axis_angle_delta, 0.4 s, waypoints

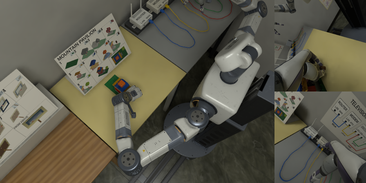R 402 -400 255, 0 0 -100, 100 0 0, 96, tips 15 -12 123, 21 106 124, 4 106 125, -13 107 122, -28 104 102. L 425 197 21, 25 -11 -96, 38 93 0, 3, tips 15 -33 124, 16 -58 125, 6 -44 69, -10 -40 61, -21 -39 56. Base. Camera 148 585 1252, 21 -32 -92, -83 -56 0

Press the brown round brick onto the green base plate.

left position: 0.2 0.0 3.5; rotation: -0.02 0.00 1.00 0.5; gripper: 0.0; thumb: 0.2 -1.6 -0.5; index: 0.3 1.5 -0.6; middle: 0.0 0.0 -0.4; ring: 0.0 -0.1 -0.4; little: 0.0 -0.1 -0.3
